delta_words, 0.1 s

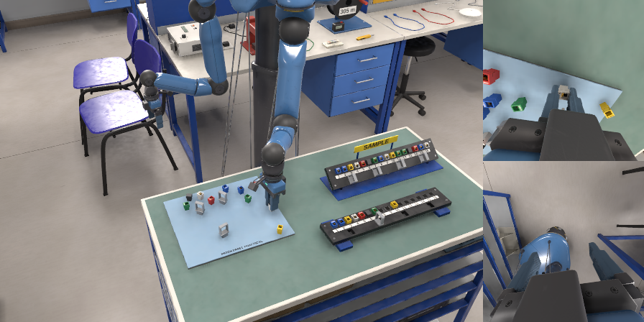R -438 1156 1778, 0 100 0, -52 0 86, 94. L 80 1107 1143, 0 100 -1, 48 -1 -88, 20. Base. Camera 1148, -2 62 78, 100 3 0

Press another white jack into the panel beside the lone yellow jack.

R right 0 L right 6 up 6 near 1 tipnear 3 tipleft 1 close 20 B500500500
